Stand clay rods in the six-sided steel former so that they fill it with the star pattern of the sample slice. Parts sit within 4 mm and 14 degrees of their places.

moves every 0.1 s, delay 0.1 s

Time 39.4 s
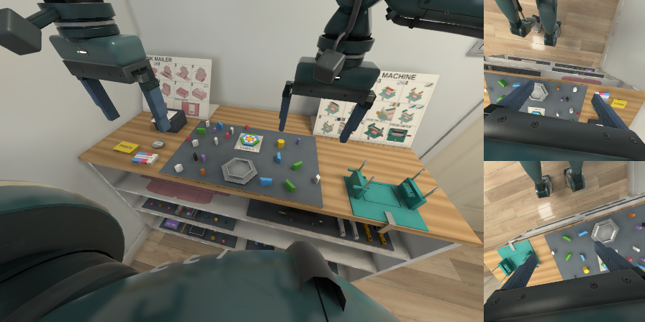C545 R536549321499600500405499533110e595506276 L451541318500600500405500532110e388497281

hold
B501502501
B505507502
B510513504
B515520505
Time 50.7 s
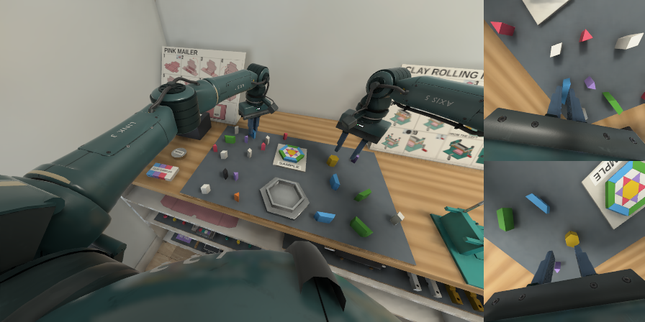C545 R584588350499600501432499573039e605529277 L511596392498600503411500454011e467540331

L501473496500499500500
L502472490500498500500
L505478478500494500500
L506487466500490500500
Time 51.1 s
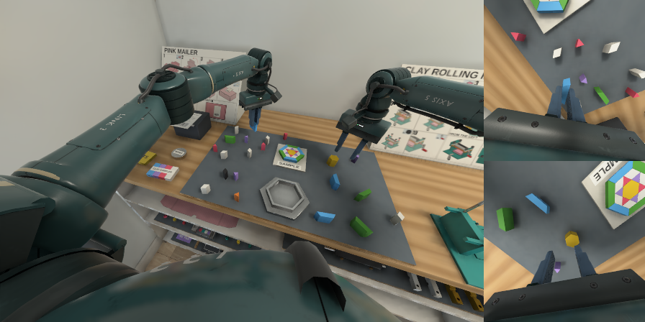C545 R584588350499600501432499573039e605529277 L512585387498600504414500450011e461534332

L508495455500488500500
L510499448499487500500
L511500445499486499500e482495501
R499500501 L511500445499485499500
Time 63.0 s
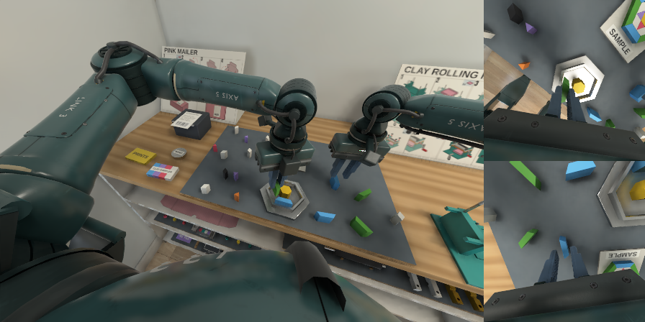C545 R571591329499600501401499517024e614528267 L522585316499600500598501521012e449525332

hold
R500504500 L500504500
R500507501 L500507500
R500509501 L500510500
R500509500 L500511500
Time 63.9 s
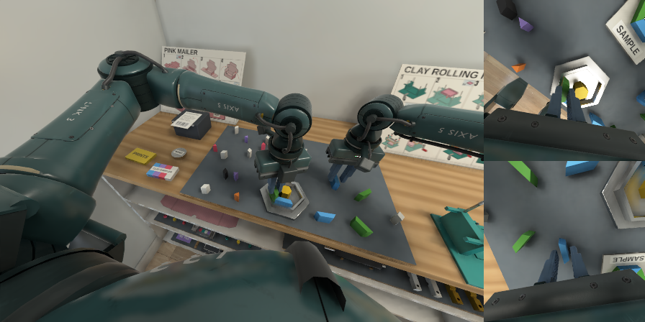C545 R571596329499600501401499517024e614530268 L522592316499600500598501521012e449529332

L500507499
L500503499
L500501500501500501500
hold
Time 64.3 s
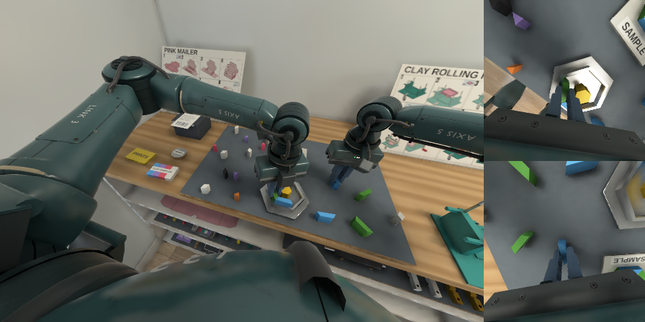C545 R571596329499600501401499517011e614530268 L522594315499600501598501521012e450530332

L500500501500500500500
hold
L500500500
hold
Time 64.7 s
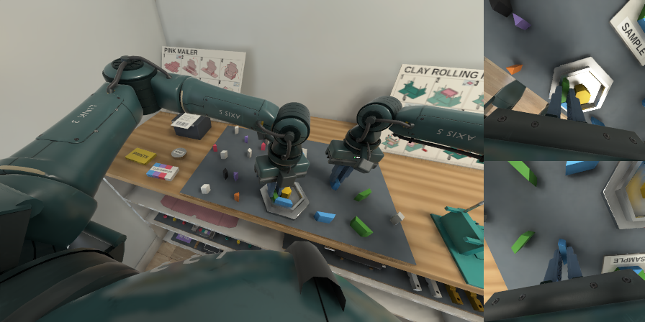C545 R571596329499600501401499517011e614530268 L522594316499600501598501521012e450530332

hold
L500500500500500500505
hold
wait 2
R500495500 L500496500
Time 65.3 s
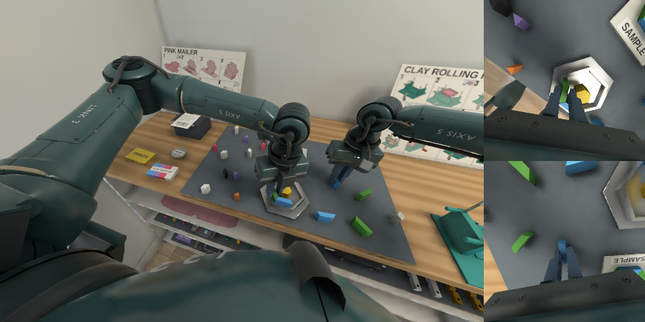C545 R571596329499600501401499517011e614530268 L522594316499600501598501521017e450530332

R500487500 L500489500
R499478500 L498486504500501500500
R497472499500499500500 L494488510500503500500
R493474498500498500500 L489493522500506500509
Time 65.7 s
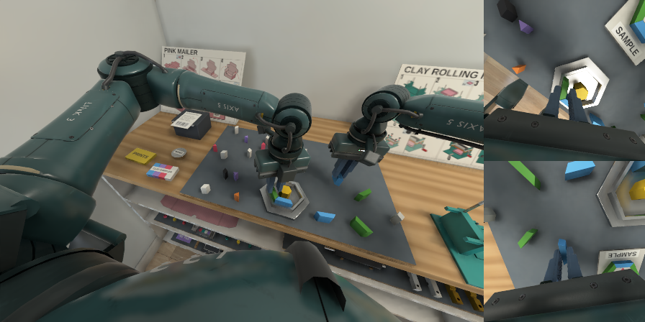C545 R570587329499600501401499516011e614527267 L521589318499600501598501519017e448528332

R487483496500496500500 L484497536500509500500
R481492495500494500500 L483500546500512500500e478501499
R477497493499493500500 L484501551500515500500
R476499493499492500500 L488500552500516500500
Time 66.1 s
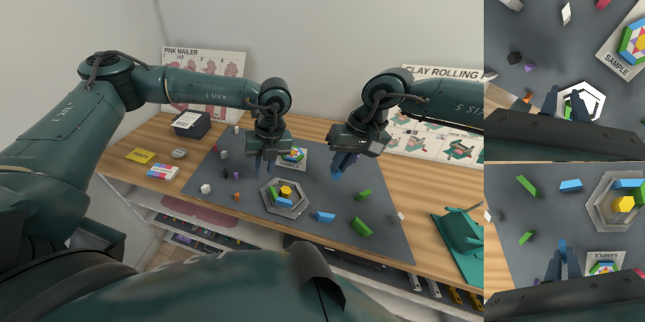C545 R563583327499600500400499508011e612524269 L514589336499600500600501501026e439529332

R476500493500492500500 L493501551500516500500
R476501492500492500500 L499500549501516500500
R476501492500492500500 L505500546501516500500
R475500493500492500500e489495509 L511500545500516500500
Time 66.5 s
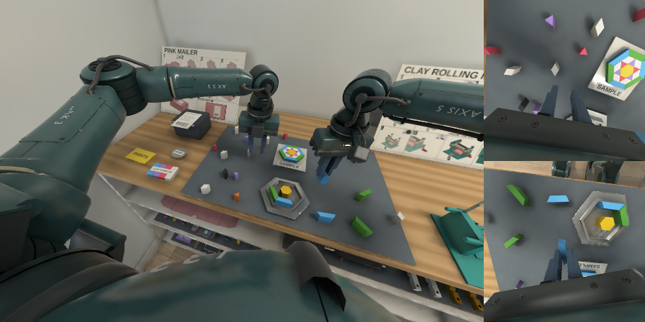C545 R552583323500600500400500495011e608524273 L513589358499600500597501477026e443531332

R476500493500492500500 L516501543500516500500
R477501493500492500500 L521502540501516500500
R478503493500493500500 L524505535501515500500
R483503495500495500500 L522505527501511500500
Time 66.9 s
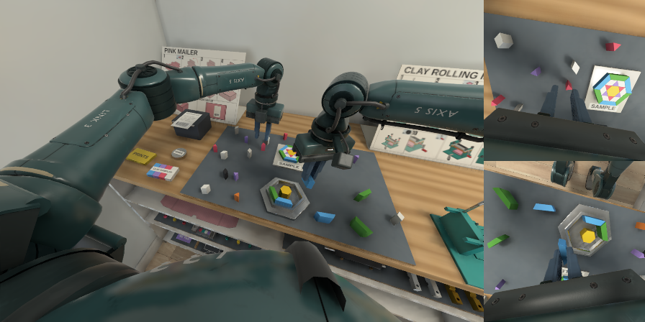C545 R541584320500600500401500484011e603523277 L521590376499600499589500455026e461534332

R489502497500497501500 L516504517501507500500
R494501498500498501500 L510503509501505500500
R498501499 L505502503
hold
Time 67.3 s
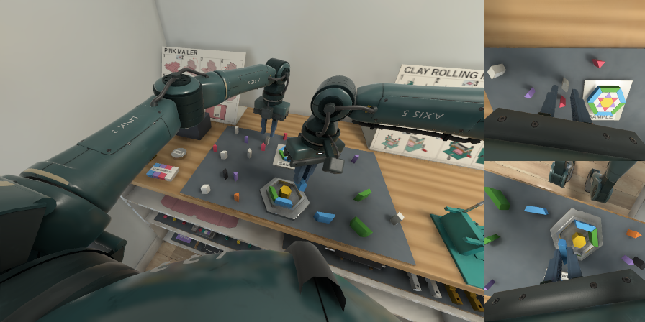C545 R538584319499600500402499480011e602523278 L525592380499600499586500448026e471536329

hold
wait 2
R500503500500499499500 L501502500
R500507500 L501505500
R500510500 L500507500
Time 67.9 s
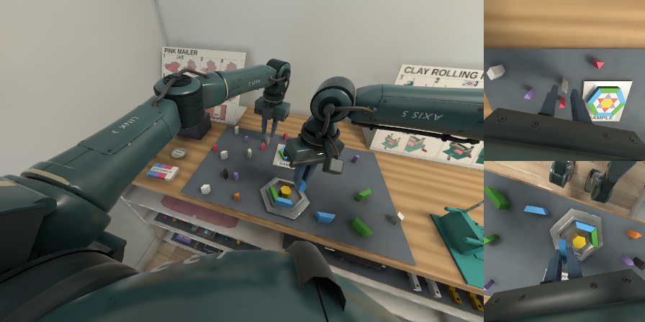C545 R538585319500600500402500480011e601524279 L525592380499600500586500449026e471537329

R500511500 L500508500
R500511500 L500507500
R500512500 L500506500
R500512499
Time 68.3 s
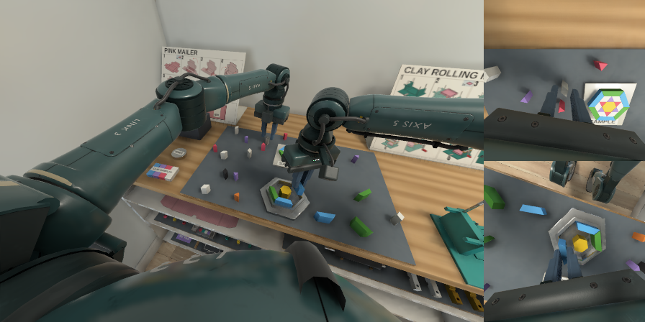C545 R538590319500600500402500480011e601526279 L525595380499600499586501449026e471538329

R501510500 L500501500500500500486
R501506500
R500503500
hold
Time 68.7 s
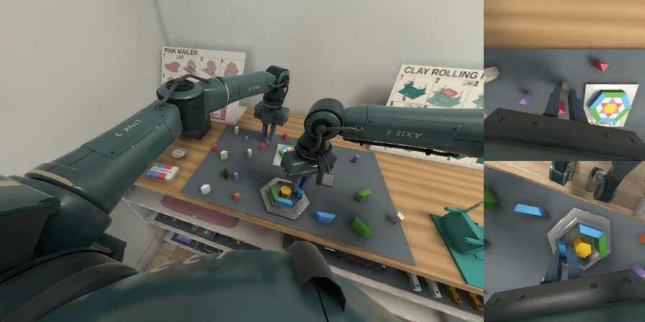C545 R539594319500600500402500480011e602528280 L525596380499600499586501449013e471538329

hold
hold
R500500500500500500505
hold
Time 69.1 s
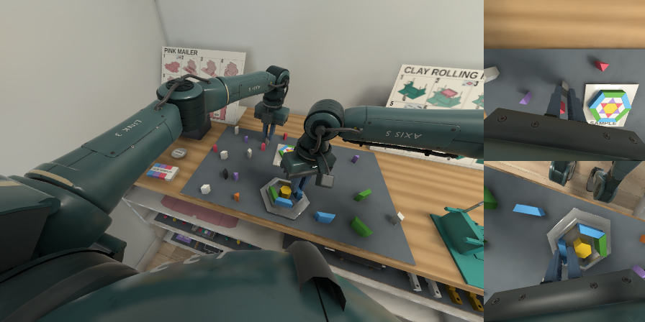C545 R538594319500600500402500480016e601528280 L525596380499600499586501449013e471538329

hold
hold
R500496500 L500496500
R501490500 L500487500
R503488498 L500478498500499500500
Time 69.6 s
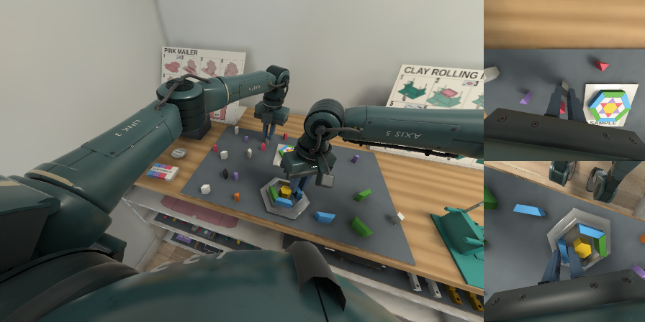C545 R538593319500600500402500480016e602527279 L525595380499600499586501448013e471537329

R506489495500499500500 L500471494500498500500
R513493490500497500508 L500474485500495500500
R523497483500495500500 L500483473500491500500
R530500478500494500500e527498474 L500492462500488500500
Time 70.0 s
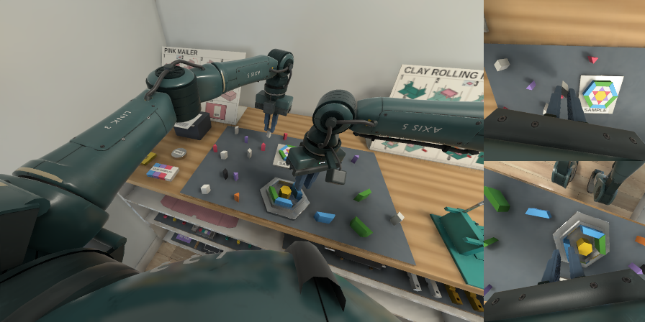C545 R543589316500600500403500477023e608526274 L525584376499600500589501454013e464531331

R534500475500493500500e530499468 L500497454500486500500
R534500474500493500500e530502465 L501499450500485500500
R535501473499493500500e528504463 L501500449499484500500
R535502473499494500500e525504461 L501501448499483500500
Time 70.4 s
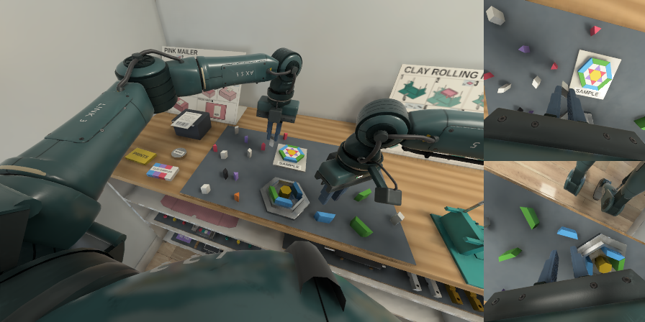C545 R558589304500600501406500466024e621526258 L526582355499600501597501474013e454528332

R531504476500494500500e521505463 L500500450499484500500e492492499
R525504481500495500500e515504469 L500500450499484500500
R517504487500497500500e509504479 L501501448499483500500
R509503494500498500500 L500502450499484501500
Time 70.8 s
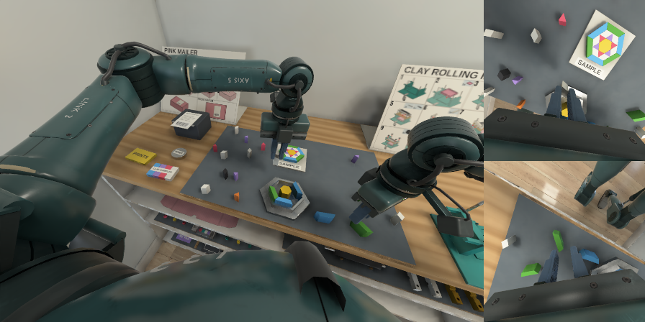C545 R571590295499600501409500459024e628528245 L526582333499600501600501499013e451525332

R503501498 L500503456499486501500
L501503464499488500500
L501503476499492500500
L500502488499496500500
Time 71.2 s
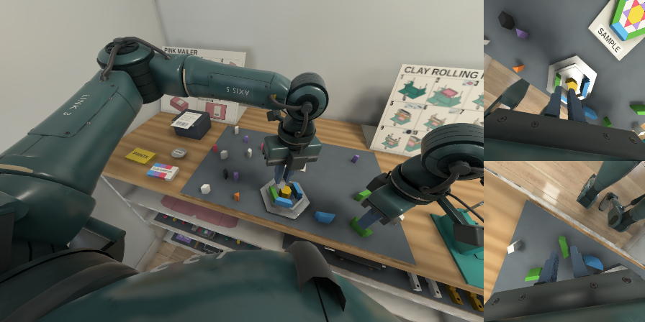C545 R572591294499600501409500458024e628529243 L526583315499600500598501519013e454523331

L500501495
hold
hold
hold
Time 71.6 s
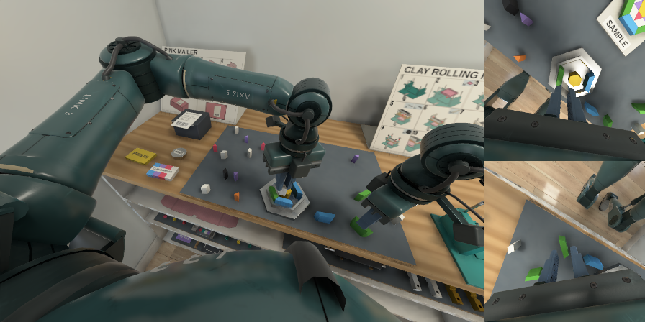C545 R572591294499600501409500458024e628529244 L526584313498600500598502521013e454523331

R500505500 L500504501
R500510500 L500507500501500500500
R500512500 L500508500
R500510500 L500509500
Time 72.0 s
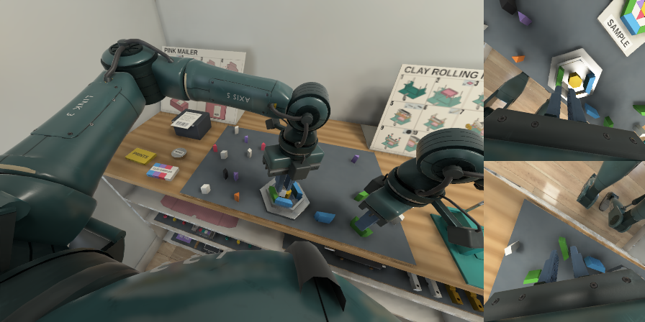C545 R572594294499600501409500458024e628530244 L526586313498600500598501521013e454525331

R500507500 L500512500500500501500
R500504500500500500486 L500514500499500502500
R500502500 L500511500498500502500
L500507501
